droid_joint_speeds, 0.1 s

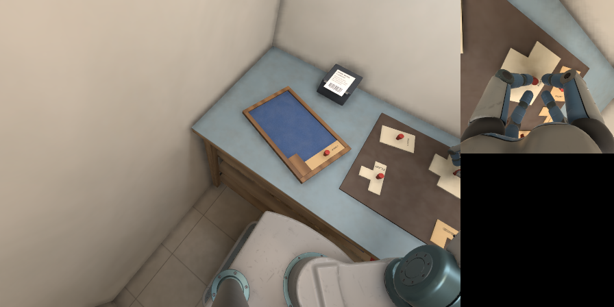R joints 50 -46 43 85 21 38 86, 655 -265 65, 17 -30 -94, -29 -93 24, 30, tips 0 -25 157, 25 0 158, 0 25 157, -25 0 158. Torso joints 576. Base. Camera -10 199 727, 35 25 -90, 58 -81 0

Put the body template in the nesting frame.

[-0.02, 0.07, 0.24, -0.06, -0.06, -0.17, 0.04, 0.81, 0.000, 0.000, 0.000, 0.000, 0.000, 0.000, 0.000, 0.000, 0.000, 0.000, 0.000, 0.000, -0.001, 0.000, 0.000, 0.00]
